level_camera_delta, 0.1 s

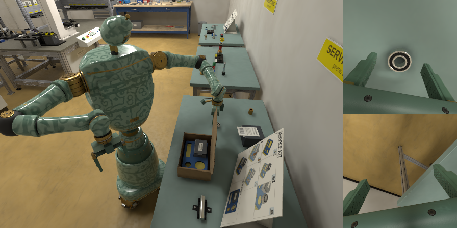R -278 662 508, 12 98 -18, 83 0 56, 110. L 255 785 929, -1 100 0, 27 0 96, 77. Base. Camera 853, -2 62 78, 100 4 0

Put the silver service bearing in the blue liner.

R500500500 L518511498499490499500 B500500500
